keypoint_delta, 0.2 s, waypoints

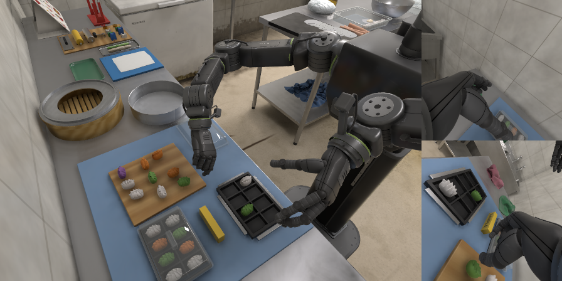R -27 569 441, -29 94 -19, 47 -3 -88, 20, tips 13 17 104, 13 62 105, 5 37 62, -8 34 56, -18 33 50. L 115 356 230, -87 48 11, 5 -14 99, 81, tips 13 10 103, 18 -89 104, 3 -90 105, -11 -90 102, -24 -88 86. Camera 671, 0 72 70, 100 0 0

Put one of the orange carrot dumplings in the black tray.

R448502538497500502495500501t500500500i500500500m500500500r500500500l501499500 L500500500500500500500500500
